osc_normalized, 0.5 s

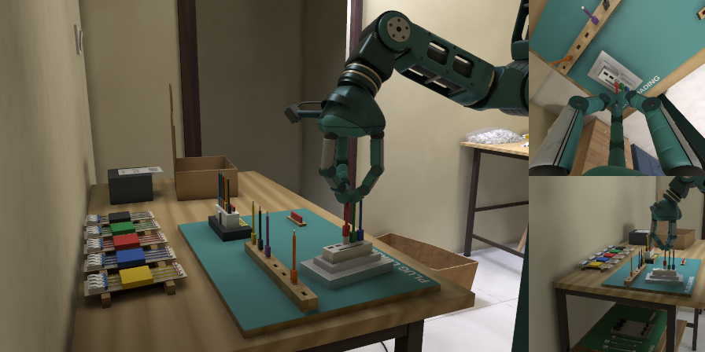R 433 -56 139, 0 -1 -100, -97 -25 0, 0, tips 0 -9 151, 7 4 152, -7 4 152. Base. Camera 779 470 302, -36 -91 -21, -93 37 -1

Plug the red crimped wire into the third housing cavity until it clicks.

[0.001, 0.000, -0.043, 0.000, 0.000, 0.000, 0.98, 0.000, -0.034, 0.013, 0.038, 0.032, 0.021, -0.038, 0.032, 0.020, 0.000, 0.000, 0.000]
